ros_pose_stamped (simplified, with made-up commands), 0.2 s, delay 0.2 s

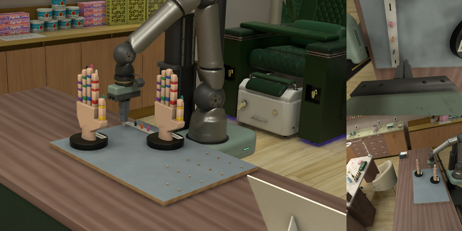R -48 -337 51, 0 0 -100, 5 -100 0, 1. Base. Camera 1435 -1541 670, -68 66 -30, 69 72 3
pose: {position: {x: -0.0478, y: -0.3371, z: 0.0505}, orientation: {x: 1.000, y: 0.024, z: 0.000, w: 0.001}}
gripper: {position: 0.0012}
base: {forward: 0.0000, left: 0.0000, turn_left: 0.000}

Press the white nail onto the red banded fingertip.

pose: {position: {x: -0.0236, y: -0.3222, z: 0.1202}, orientation: {x: 1.000, y: 0.007, z: 0.000, w: 0.002}}
gripper: {position: 0.0000}
